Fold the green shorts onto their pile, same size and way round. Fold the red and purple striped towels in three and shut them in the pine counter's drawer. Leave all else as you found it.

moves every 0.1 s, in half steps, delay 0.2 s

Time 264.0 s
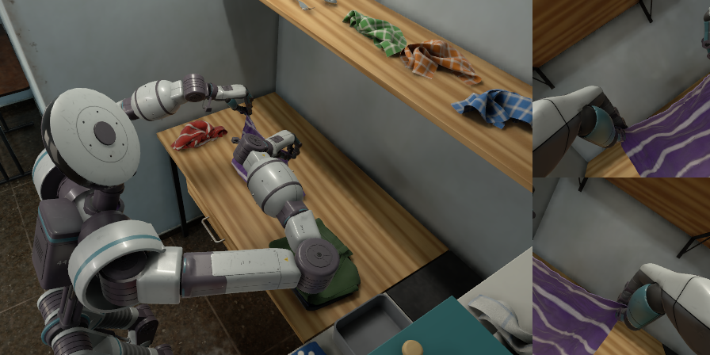C545 R529770555533590528568457559000t521551652i529568654m506567654e543744418 L489770618539590518418543462000t518446653i530434656m506436656e337773596

R527540517 L529538519500500500500
R529538519500500500500 L529538519
R529536519 L527538520
R529536519 L529536519
R529536519e496512505 L529534519
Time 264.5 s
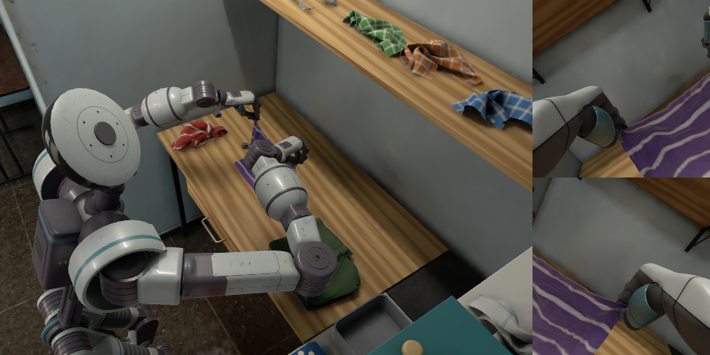C545 R537781560532590528568457559000t521551652i529568654m506567654e542749419 L496781623539591517418542462000t518446653i530434656m506436656e345780595

R530536518500500500500 L529536519
R530536518 L529536519
R529538519 L529536519
R529536519 L530536520
R529534519e496512508 L530534520
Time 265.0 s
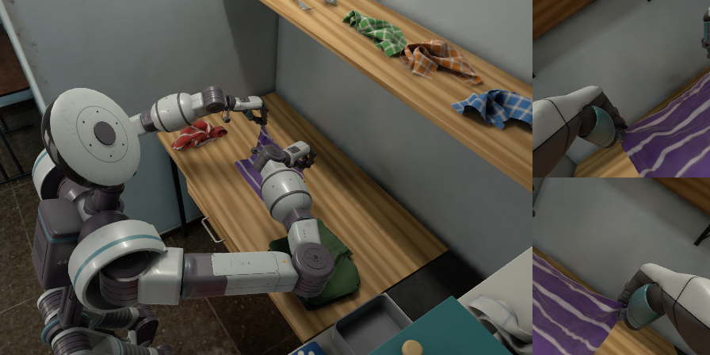C545 R545791565532591527569458559000t521551652i529568654m506567654e541753421 L504791628539591517418542462000t518446653i530434656m506436656e352785593

R530536518e495510511 L529534519
R530534518e495512511 L529534519
R525534517 L526534518
R521526515 L521528515
R514514509 L513514508
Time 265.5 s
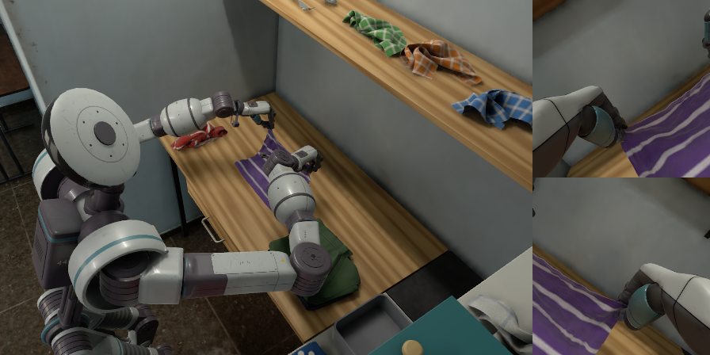C545 R553800570532591527569458559000t521551652i529568654m506567654e540757424 L512801633538591517418542462000t518446653i530434656m506436656e360790592

L505504504
hold
hold
hold
R500502500
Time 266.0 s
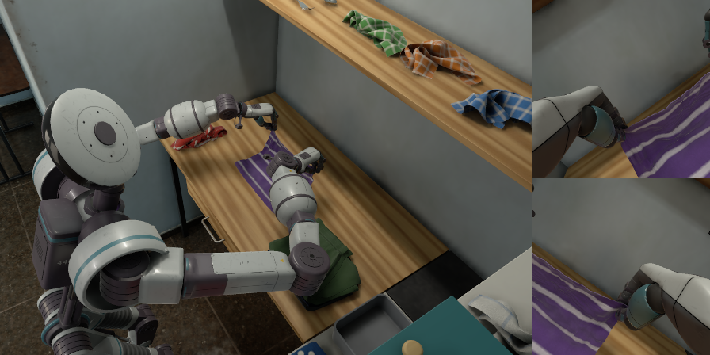C545 R555803572532590528568457559000t521551652i529568654m506567654e539759426 L515803634539590518418543462000t518446653i530434656m506436656e363791591

hold
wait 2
L499500498
R495504496 L495506496
R488510494502500499500 L488512494
R483518490 L481516491500500497500
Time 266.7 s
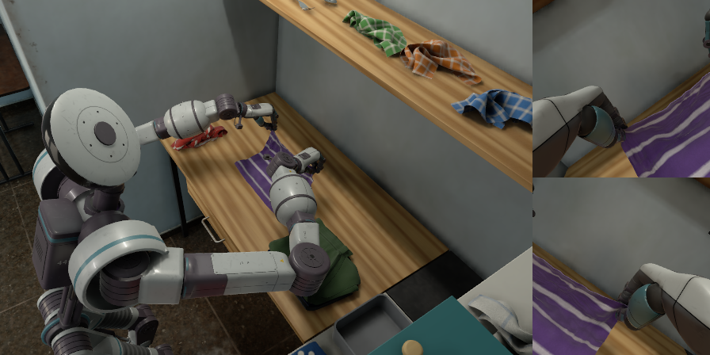C545 R555803572532590528568457559000t521551652i529568654m506567654e539759426 L515803634539590518418543462000t518446653i530434656m506436656e363791591

R479520488502500496500 L479520488502500496500
R476522488502500496500e497514490 L478522486502500496500
R478524486503500498500e497514490 L478524486502500496500
R479522488503500498500 L478522486502500496500
R478524486502500496500 L478526486502500496500
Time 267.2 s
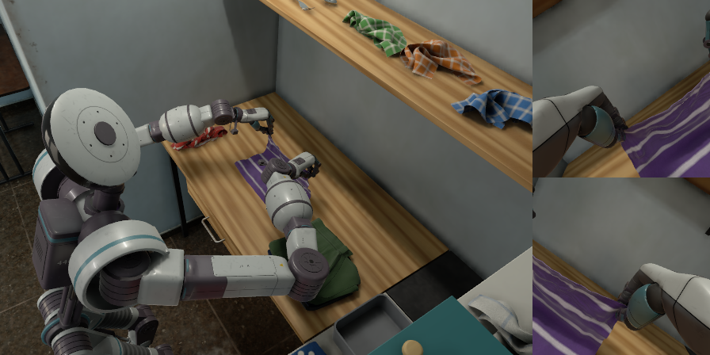C545 R551808569534589529567455559000t521551652i529568654m506567654e538763423 L510808632541589519419545462000t518446653i530434656m506436656e356794589

R478522486502500496500 L479522488502500496500
R478524486502500496500 L478524486502500496500
R481524487504500495500 L478522486502500496500
R478524486505500496500e497518490 L478524486502500496500
R478524486505500496500 L478524486502500493500e468514484
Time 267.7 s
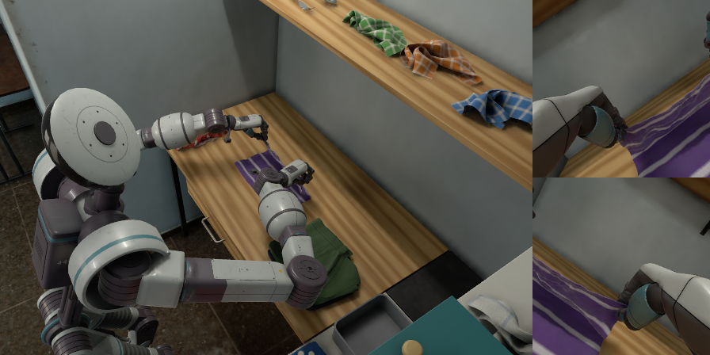C545 R545814566537587532566451557000t521551652i529567654m506567654e537768420 L504814628545587521421549463000t518446653i530434656m506436656e348797586

R479522488505500494500 L479526485502500493500e469516481
R478524486505500494500 L479524485504500492500e472518478
R478526484504500495500 L479526485502500493500
R479524485504500495500 L479526485504500495500
R478524486505500494500 L481524487504500495500
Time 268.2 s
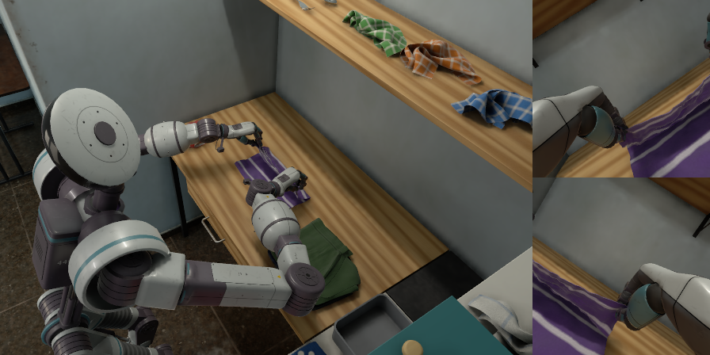C545 R539820562541584536563445555000t521551652i529567654m506567654e536774418 L498820625550584523424555464000t518446653i530435656m506436656e339801581

R479526485505500494500 L479526485502500493500
R479522485505500494500 L478524486504500492500
R478524484504500495500e492518493 L478524484504500492500
R477522485505500494500e492516493 L479522485504500492500
R477522485505500494500e490520493 L478522486504500492500
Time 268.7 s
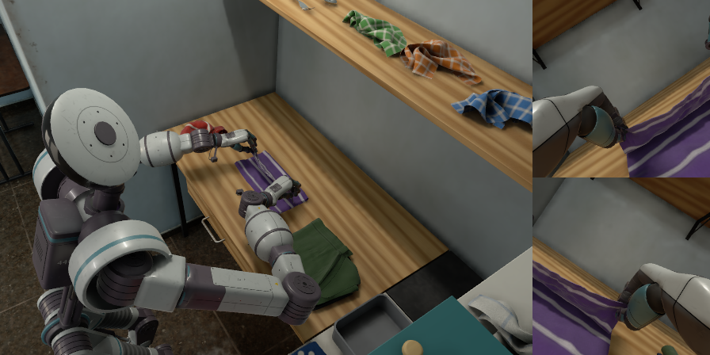C545 R533826558545580540560439552000t521551652i529567654m506567654e533781415 L492827621555580525428560466000t518446653i530435656m506436656e332808573

R477524485505500494500e489524491 L477524485504500492500
R477522485507500492500e490524493 L475522483504500492500
R475520483507500492500 L475520483506500491500
R481516487507500492500 L481516487504500492500
R486512491505500494500 L486512491502498493500
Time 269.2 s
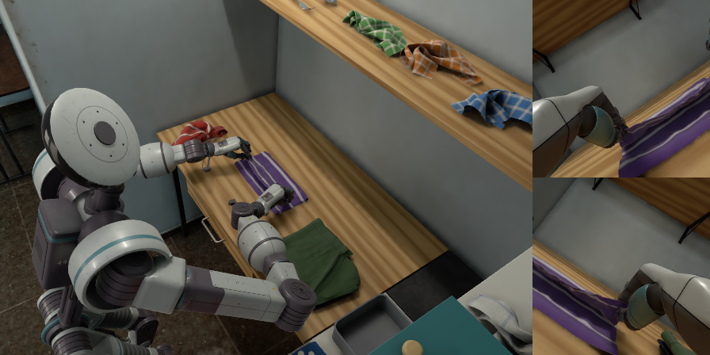C545 R528831555549575544557434550000t521551652i529567654m506567654e531786412 L487832617560575528432566468000t518446653i530435656m506436656e326815563

R492508496 L492508496
hold
R500500500
hold
hold
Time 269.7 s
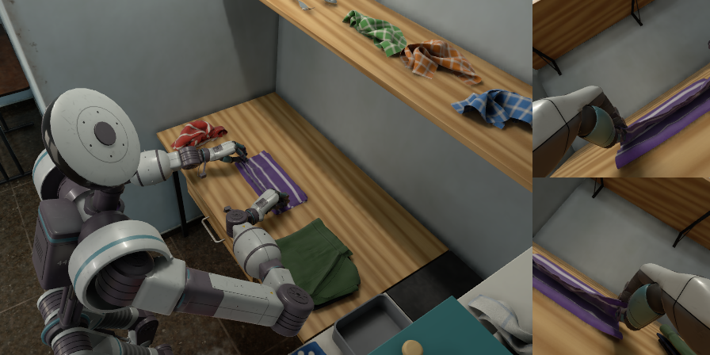C545 R524834552553571547553429547000t521551652i529567654m506567654e529790411 L483835615564571530436570469000t518446653i530435656m506436656e323819556

hold
Rt504526489m500492496
Rt504522491i500485494m500494497 Lt506475489i499520491m500510494
Rt502508497i500495498m500500499 Lt505492496i500506496m499499498
Rt501494501i500505500m500506501 Lt504508500i500491501m500491501
Rt501491501i500507500m500507501 Lt504512501i500491499m500490499
Rt501490502i500507501m500507501 Lt504513501i499491499m501491499
Rt500494501i500504501m500503500 Lt501507501i500496499m500496499
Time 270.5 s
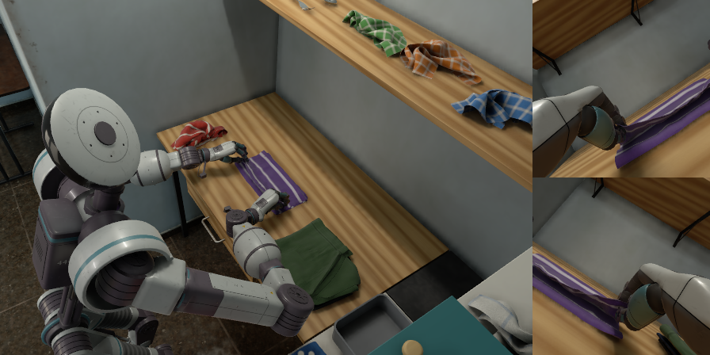C545 R524834552553571547553429547000t521550652i530569654m506569654e529790411 L483835615564571530436570469000t518448652i530432655m505432655e323819556

Rt500498500i500501500 Lt500502500i500499500m500499500
Rm500499500 Lt500501500i500500501
R500498500t500497500i500503500m500503500 L502498499t500504500i500496500m500496500
R500496500t500499500i500501500m500501500 L502496499t500501500i500500499m500499500
R496492498t500496500i500504500m500504500 L498492497500502500500t500503500i500497500m500497500
R491490494500502500500t500499500i500501500m500501500 L491492494t500501500i500499500m500499500
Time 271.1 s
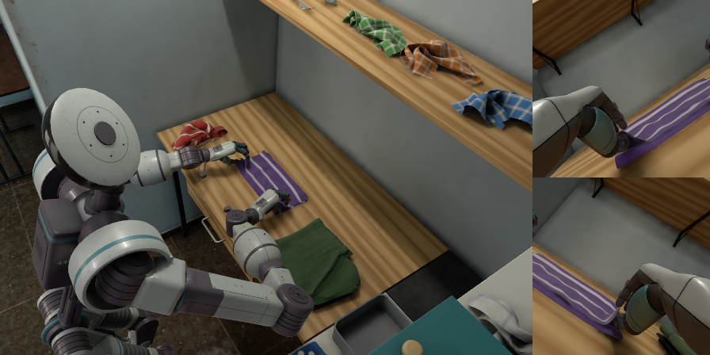C545 R524834552553571547553429547015t521540653i530575654m506575654e529790411 L483835615564571530436570469016t522460653i530424655m506424655e323820556

R483490490t500496500i500504500m500504500e500498500 L483492490502502499500t500504500i500496500m500496500
R477494485t500494500i500506500m500506500e500498497 L477496485t500506500i500494500m500495500
R474496482t500495500 L474496482t500505500i500495500
R473498483t500499500i500501500m501500500 L474498482t500501500i500499500m500500499
R473498483t500498500i500502500m500501500 L473496483t500502500i500498500m500498500
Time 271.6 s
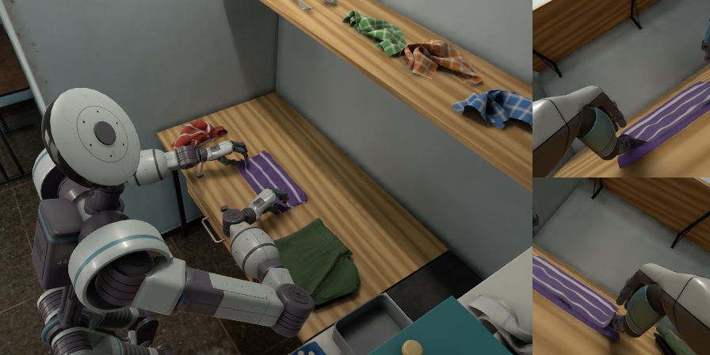C545 R521832550553571546554429546025t521535653i530581654m505581654e529790411 L480833613564570530436571471025t521465653i530419654m506419655e320818556

R473496483t500496500i500504500m500504500e498504497 L473494483t500504500i500496500m500496500
R473496483i500504500e500502497 L473494483
R473494483 L474492482i500498500
R473496483 L474492482
R474492484 L475490483
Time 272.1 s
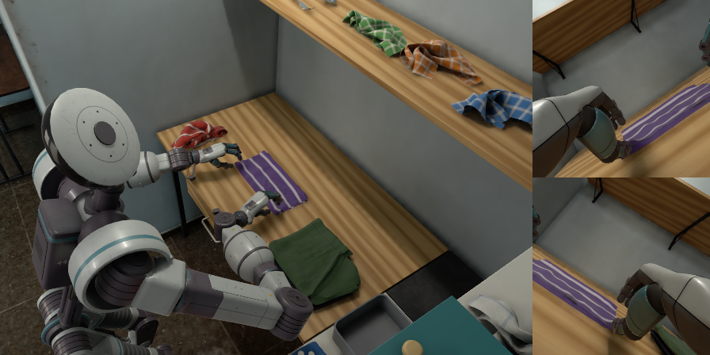C545 R513831545553571546554429546036t521530653i530586654m506586654e528791409 L472831608564570530436571471036t521470653i530414654m506414654e312817551

R477490485498500501500t500497500i500503500m500503500 L477486485498500501500t500503500i500497500m500497500
R478488486e503496500 L478484484
R481484487497500502500 L479482485500500503500
R479482488497500502500 L481482487499500506500m500499500
R482476489497500502500 L482476489498500504500
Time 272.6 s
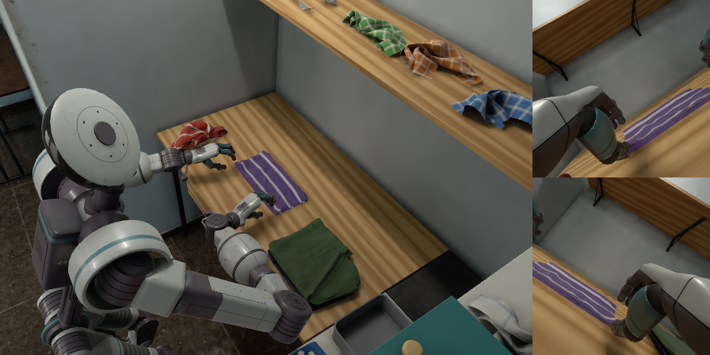C545 R507828541553571546554430547042t521527653i530589654m506589654e528793408 L466828604564571529436570470041t521473653i530411654m506411654e305815548

R482474489497500502500 L482474489498500504500
R486474491497500502500e505490504 L485476489
R490478493e505490506 L490482493500500503500
R495488496498500501500e502494503 L495488496
R497496500 L499496498498500501500
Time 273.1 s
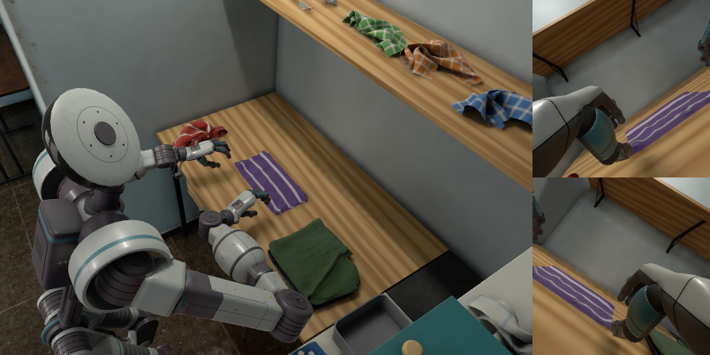C545 R501822538551574544555433549043t521527653i530590654m506590655e528791408 L460822600561574529433568469043t521474653i530410655m506410654e299809549

hold
hold
hold
B496501500
B488504500
B477507500
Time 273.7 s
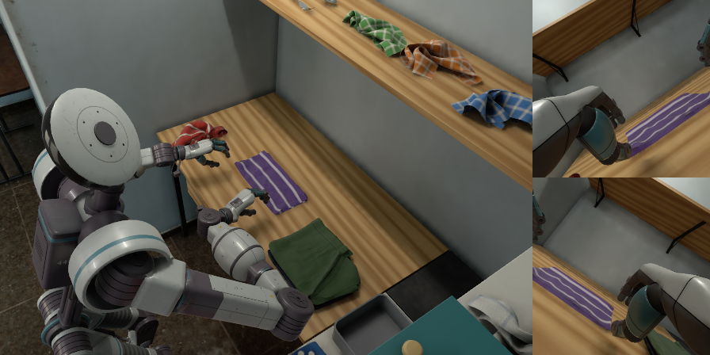C545 R501821537551574544556433549043t521527653i530590654m506590655e529791408 L460821600561574528433567469043t521474653i530410655m506410654e299808550

R493496498 B466510499
B456513499
B448516499
B442517499
B438518499
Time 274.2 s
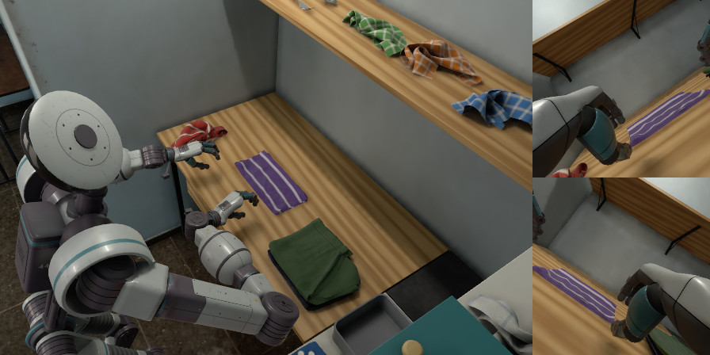C545 R487821533551575543556433549043t521527653i530590654m506590655e515791403 L447821595561574528432567469043t521474653i530410655m506410654e285808546

B437519499
B437519499
B440518499
B444517499
B450515500
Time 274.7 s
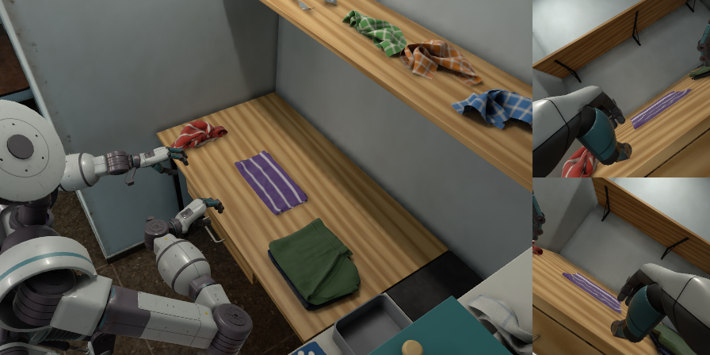C545 R454821522551574543556433549043t521527653i530590654m506590655e482791393 L414821585561574528432567469043t521474653i530410655m506410654e252808536

B458513500
B467510500
B477507499
B489503499
hold
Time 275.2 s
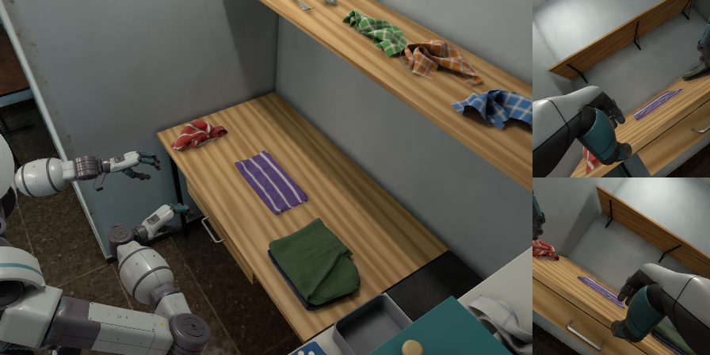C545 R428820514551574543556433549043t521527653i530590654m506590655e456791385 L388820577561574528433567469043t521474653i530410655m506410654e227808528

hold
hold
hold
hold
hold
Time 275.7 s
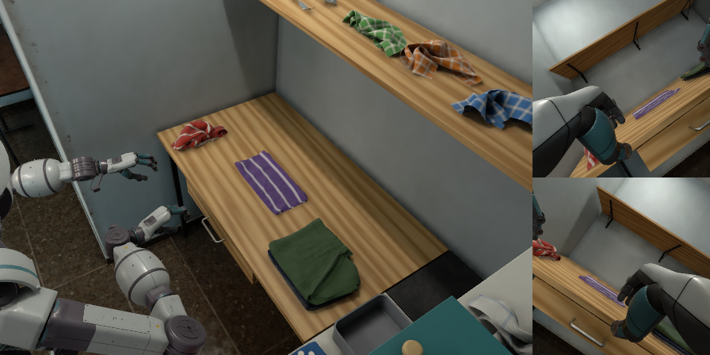C545 R427821513551574543556433549043t521527653i530590654m506590655e454791384 L387821576561574528432567469043t521474653i530410655m506410654e225808528

hold
hold
hold
L500500497t500499500
R505494494498500501500t501496500i500503500m500503500 L508508487500500497500t500496500i500503500m500504500
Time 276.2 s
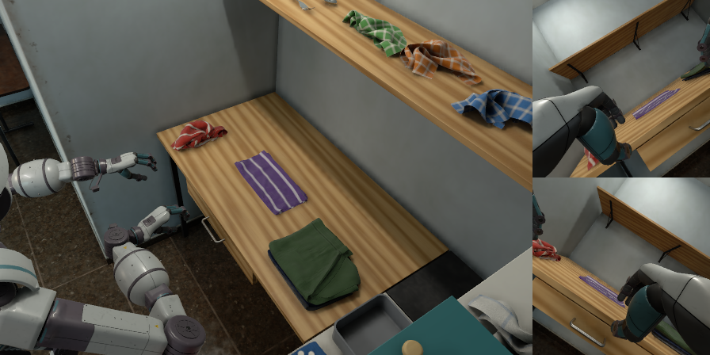C545 R427821513551574543556433549043t521526653i530590654m506590655e454791384 L386821576561574528432567469043t521474653i530410655m506410654e225808528

R514490485498500504500t501493500i500506500m500506500 L520518473501500494500t500495500i500505500m500505500
R521484477496500505500 L532530459502500489500
R524480472495500506500e516472468 L538536450502500486500t500496500m500501500
R526478474493500508500t500499500 L541540448502500486500t501489498i500506499m500503499
R527476476493500508500 L543538451502502486500t500499500i500501500m500501500
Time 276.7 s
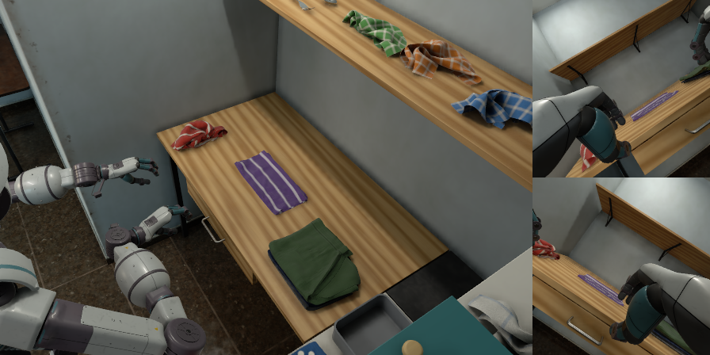C545 R429819510549576542558435550054t522521653i530595654m506595655e455789380 L390824571564571528435570470034t521469653i530415655m506415654e228816521

R525478477493500508500 L546540454502502486500t500503500
R526478478493500508500e514468468 L547542456501500484500
R526476481496498508500e515464469 L548540457501500484500
R526474481496500508500 L549540459502502486500
R524476482493500508500 L548542460502500486500
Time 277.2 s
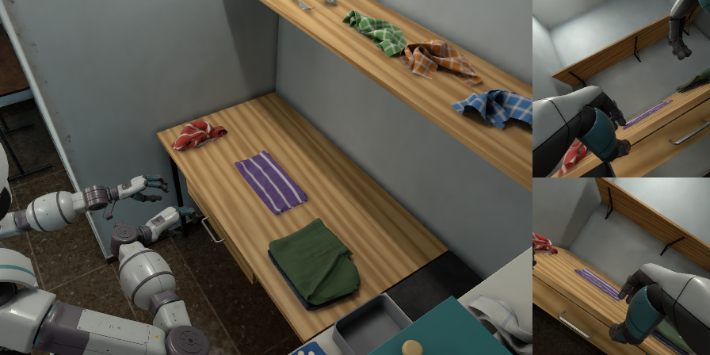C545 R436813503544582537562443554056t522520653i530596654m506596655e459781371 L403835557573562529445579472031t521467653i530416654m506416654e241834499

R525472484493500508500 L549542462502500486500
R523474484493500508500 L550542464502500486500
R524474485495500506500t500499500i500502500m500502500 L549540465502502486500t500499500i500501500m500501500
R523474488493500508500t500497500i500503500m500503500e510464480 L549542465503502488500t500498500
R523472491493500508500i500503500e511462485 L552542470503502488500t501493499i500505499m500502499
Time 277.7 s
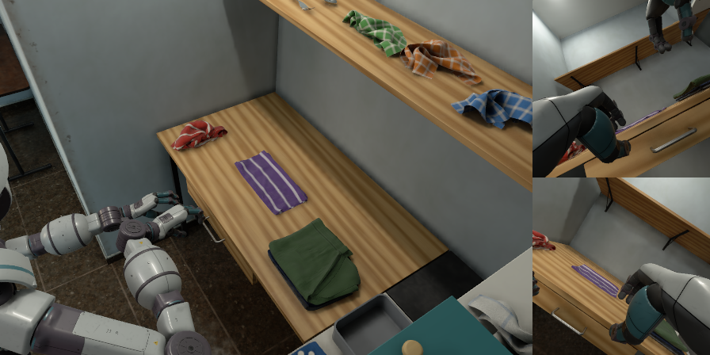C545 R442806498538587533565450557056t522520653i530596654m506596655e462773364 L417845546581550530456586474032t521468653i530416654m506416654e257844481

R525470494493500508500 L557542476505504489500t500500501i499500500m500501500
R526474498493500510500 L557544480503504490500i500499500m500500501
R530468503493500510500 L562540487503504490500t499503501m500499501
R528470504491500509500 L562542490506504491500t500501500
R524474505495500506500 L552534494504504492500
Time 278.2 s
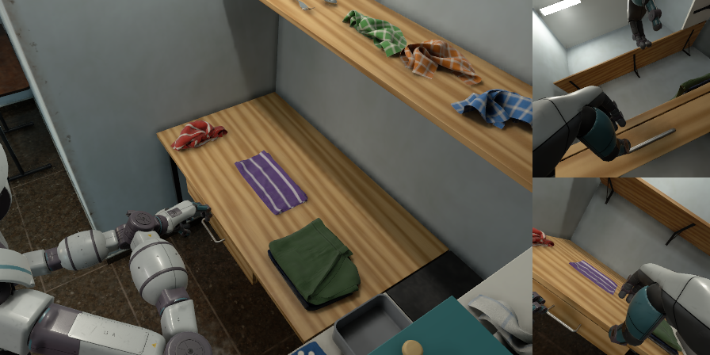C545 R448799496531591527569459560061t521517653i530599654m506599655e464764360 L431856538587540529466591478028t522466653i530418654m506417654e273849473

R516482505496500505500 L539526496501502494500
R508488501 L522514499
hold
hold
hold
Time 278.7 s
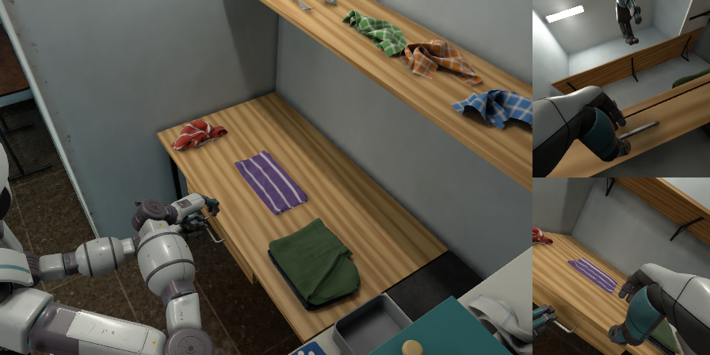C545 R453794497526594523571466562061t521517653i530599654m506599655e465759360 L444863536590533528472594481030t521467653i530417654m506417655e287850473

hold
L503502500
L506502501
L510502500502502499500
L510504500
